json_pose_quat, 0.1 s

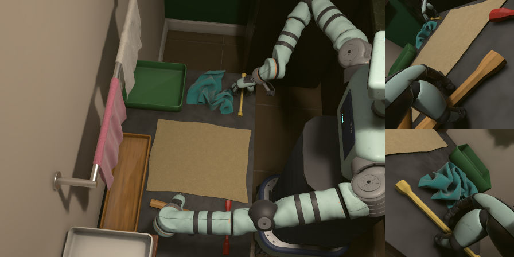R 398 -265 13, 0 0 -100, 100 -4 0, 27, tips 13 19 104, 18 59 105, 3 59 105. L 599 231 14, 4 0 -100, 14 99 0, 34, tips 13 -16 105, 18 -62 105, 3 -62 105. Base. Camera 531 671 1471, 3 -46 -89, -100 -9 2
{"right": {"position": [0.398, -0.265, 0.013], "rotation": [0.000, 0.720, 0.694, 0.002], "gripper": 0.027, "thumb": [0.013, 0.019, 0.104], "index": [0.018, 0.059, 0.105], "middle": [0.003, 0.059, 0.105]}, "left": {"position": [0.599, 0.231, 0.014], "rotation": [0.019, 0.072, 0.997, -0.001], "gripper": 0.034, "thumb": [0.013, -0.016, 0.105], "index": [0.018, -0.062, 0.105], "middle": [0.003, -0.062, 0.105]}, "base": [0.000, 0.000, 0.000]}

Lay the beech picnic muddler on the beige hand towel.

{"right": {"position": [0.397, -0.266, 0.012], "thumb": [0.013, 0.020, 0.104]}, "left": {"rotation": [0.019, 0.072, 0.997, 0.000], "thumb": [0.013, -0.015, 0.105]}}
